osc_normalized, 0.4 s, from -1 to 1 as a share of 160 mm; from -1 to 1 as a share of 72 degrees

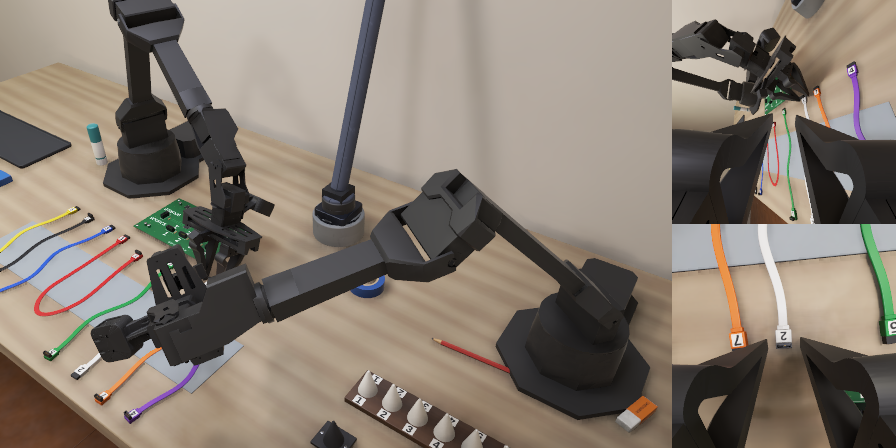R 245 -92 13, 32 -1 -95, -3 -100 0, 30. L 359 10 134, -66 -61 -43, 11 49 -87, 20. Camera 746 527 691, -65 -47 -59, -58 82 0

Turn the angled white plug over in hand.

[0.002, -0.001, -0.003, -0.001, -0.002, -0.001, 0.89, 0.000, 0.000, 0.000, 0.000, 0.000, 0.000, 0.38]
